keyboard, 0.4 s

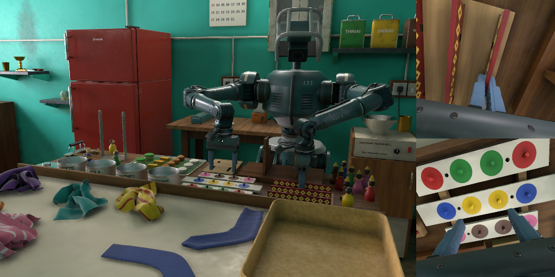R 55 395 1258, 0 100 0, -94 0 34, 76. L 331 440 1187, 1 100 0, 34 0 94, 5. Base. Camera 475, 0 22 98, 100 -1 0

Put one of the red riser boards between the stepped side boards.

L> d1 r55 w12 x5
